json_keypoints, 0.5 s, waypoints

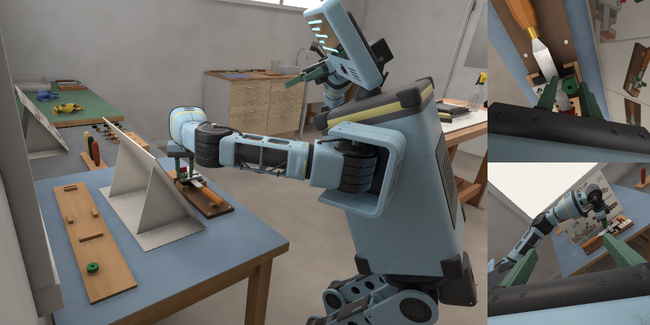R 368 -72 418, 40 84 -37, 78 -52 -34, 110. L 645 184 72, -1 -1 -100, 76 65 -1, 34. Base. Camera -88 932 567, 50 -77 -39, -82 -56 7
{"right": {"points": [320.3, -172.8, 462.2, 316.9, -38.1, 440.5, 418.9, -105.4, 396.0]}, "left": {"points": [645.5, 184.8, 191.6, 665.4, 201.4, 71.3, 624.3, 166.2, 71.8]}, "base": [0.0, 0.0, 0.000]}

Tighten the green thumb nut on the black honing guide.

{"left": {"points": [647.2, 185.8, 190.6, 654.2, 191.4, 70.5, 638.9, 178.3, 70.7]}, "base": [-0.1, 0.1, 0.000]}
